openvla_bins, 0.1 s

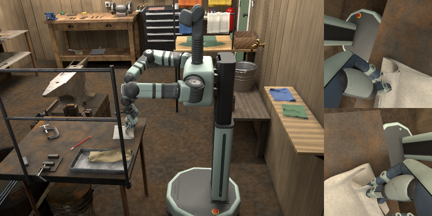R -217 71 1837, -47 87 13, 83 39 40, 0, tips 13 36 106, 19 45 106, 2 42 106, -11 39 102. L -212 118 1753, -44 56 70, -80 -60 -2, 0, tips 13 -31 105, 18 -41 105, 5 -42 106, -11 -38 102. Base. Camera 1724, -4 -88 -47

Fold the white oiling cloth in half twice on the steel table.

124 132 131 128 129 126 0 128 128 128 128 128 128 128 128 128 128 128 128 125 132 130 128 127 126 0 128 128 128 128 128 128 128 128 128 128 128 128 128 128 128
